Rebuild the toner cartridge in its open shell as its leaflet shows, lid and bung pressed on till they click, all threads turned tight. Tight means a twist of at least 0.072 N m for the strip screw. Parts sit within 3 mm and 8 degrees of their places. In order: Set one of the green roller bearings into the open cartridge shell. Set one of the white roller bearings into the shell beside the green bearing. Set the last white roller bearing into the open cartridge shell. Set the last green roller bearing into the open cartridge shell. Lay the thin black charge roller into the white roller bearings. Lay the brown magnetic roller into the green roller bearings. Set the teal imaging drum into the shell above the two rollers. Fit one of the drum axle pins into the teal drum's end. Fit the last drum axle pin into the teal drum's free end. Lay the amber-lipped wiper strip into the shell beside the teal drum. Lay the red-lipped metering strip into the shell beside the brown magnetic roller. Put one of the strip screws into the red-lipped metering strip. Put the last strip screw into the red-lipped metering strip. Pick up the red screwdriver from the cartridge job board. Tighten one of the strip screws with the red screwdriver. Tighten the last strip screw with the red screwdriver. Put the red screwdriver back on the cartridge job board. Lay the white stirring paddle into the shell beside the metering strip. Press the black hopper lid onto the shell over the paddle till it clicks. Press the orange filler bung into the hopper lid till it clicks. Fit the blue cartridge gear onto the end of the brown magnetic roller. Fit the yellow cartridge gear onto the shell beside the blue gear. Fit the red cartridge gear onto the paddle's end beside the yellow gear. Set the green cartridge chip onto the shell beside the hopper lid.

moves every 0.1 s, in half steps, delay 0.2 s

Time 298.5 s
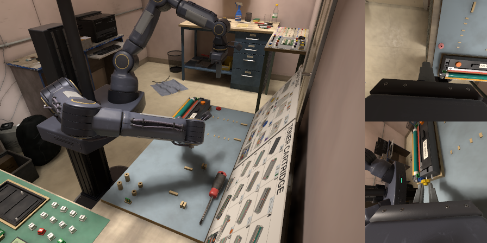C533 R496640446480557580568567470011e434584385 L544619532500600500459500409000e476534563

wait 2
R493508503
R486518508
R477528512
R472532517
R479526516
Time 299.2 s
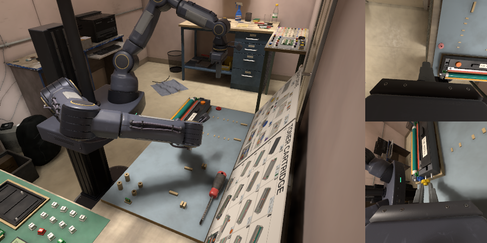C533 R493644448480557580568567470011e433585384 L543619531500600500459500409000e476534563

R490516513
R498506510
R500500509
R502498510
R502498510
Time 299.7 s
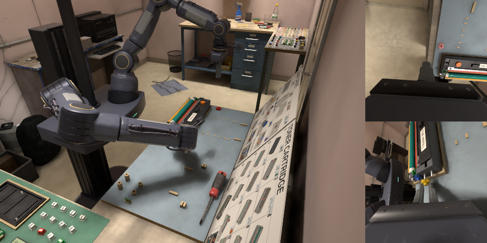C533 R492647450480557580568567470011e433586384 L543619531500600500459500409000e476534563

R501498508
R501498508500502500500
R501500508
hold
hold
